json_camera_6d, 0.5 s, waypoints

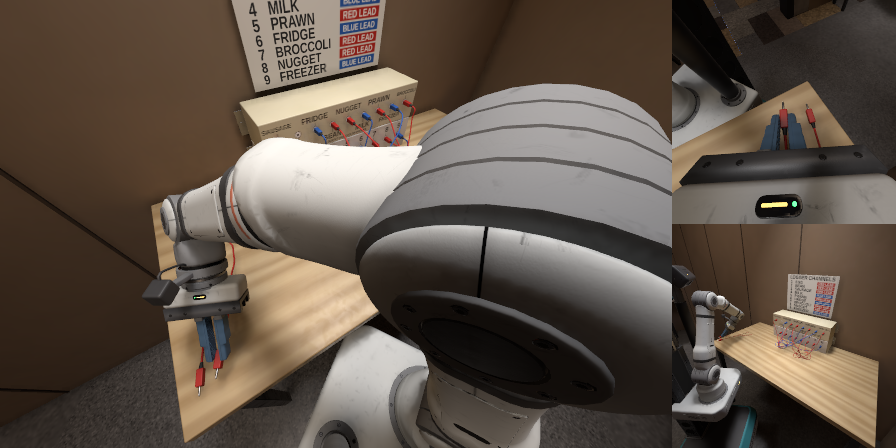R -196 210 371, 8 99 15, -99 9 -8, 11. Base. Head 26 52. Camera 491, 0 -62 -78
{"arm": {"position": [-0.196, 0.210, 0.371], "rotation": [0.093, 0.139, -0.986, -0.992, 0.093, -0.080], "gripper": 0.011}, "base": [0.000, 0.000, 0.000], "head": [0.450, 0.902]}

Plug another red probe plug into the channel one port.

{"arm": {"position": [-0.170, 0.101, 0.344], "rotation": [-0.378, 0.054, -0.924, -0.850, -0.415, 0.324], "gripper": 0.000}, "base": [0.000, 0.000, 0.000], "head": [0.449, 0.902]}
